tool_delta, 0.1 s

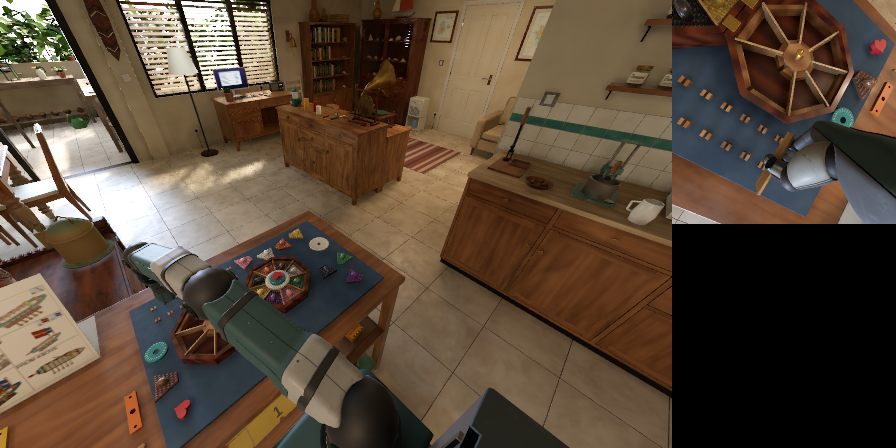R -580 706 542, -44 67 60, 29 74 -61, 0, tips 38 51 117, 21 46 120, 5 40 64. Base. Camera 1650, 0 61 79, 100 0 0

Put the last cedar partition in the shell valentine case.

R539510465500510512500t497501500i500499500m500500500 B500500500
